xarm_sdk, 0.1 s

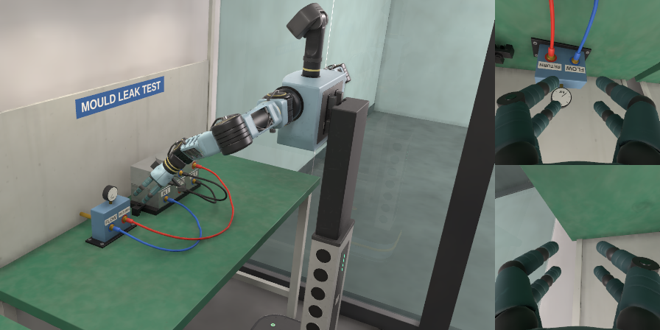R 456 -420 207, 60 -22 -77, 28 96 -5, 45, tips 19 -31 131, 19 31 131, -19 30 131, -19 -31 131. L 455 421 208, 60 22 -77, -28 96 6, 44, tips 19 30 131, 19 -30 131, -19 -31 131, -19 30 131. Base. Camera -482 1637 948, 39 -84 -38, -90 -44 7
right.set_servo_cartesian([455.6, -420.0, 206.5, -176.0, 39.6, 166.3])
right.set_gripper_position(343)
right.move_thumb(18.7, -30.5, 130.8)
right.move_index(18.6, 30.8, 130.6)
right.move_middle(-18.6, 30.0, 130.8)
right.move_ring(-18.6, -30.5, 130.7)
left.set_servo_cartesian([455.3, 421.3, 207.7, 175.8, 39.9, -166.6])
left.set_gripper_position(336)
left.move_thumb(18.7, 30.1, 131.2)
left.move_index(18.6, -30.2, 131.0)
left.move_middle(-18.6, -30.5, 131.3)
left.move_ring(-18.6, 30.3, 130.9)
base.move(0.0, 0.0, 0.0)

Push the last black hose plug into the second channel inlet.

right.set_servo_cartesian([455.5, -420.2, 206.5, -176.0, 39.5, 166.3])
right.move_thumb(18.7, -30.6, 130.7)
right.move_index(18.6, 31.1, 130.6)
right.move_middle(-18.6, 29.9, 130.9)
right.move_ring(-18.6, -31.0, 130.6)
left.set_servo_cartesian([456.0, 419.4, 207.1, 175.8, 39.9, -166.6])
left.set_gripper_position(335)
left.move_index(18.6, -30.1, 131.1)
left.move_middle(-18.6, -30.6, 131.0)
left.move_ring(-18.6, 30.2, 131.0)
base.move(-0.1, 0.0, 0.0)
